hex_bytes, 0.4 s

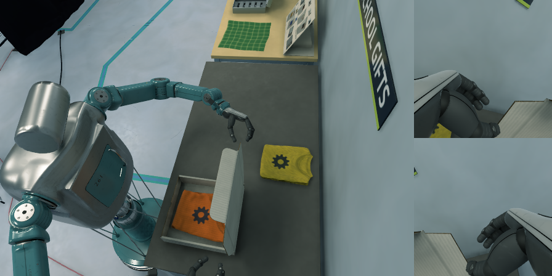R -107 917 159, 48 38 79, 87 -12 -47, 36, tips 15 22 124, 21 72 125, 4 72 125. L 14 917 621, 2 38 -92, -100 0 -2, 36, tips 15 -21 125, 21 -72 126, 4 -73 125. Base. Camera 1230, -11 82 57, 99 13 0

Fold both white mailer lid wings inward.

82889A8988D182B922A0E80080080080080080080080080080680580D800800800A12800800800800800800800800800800800800
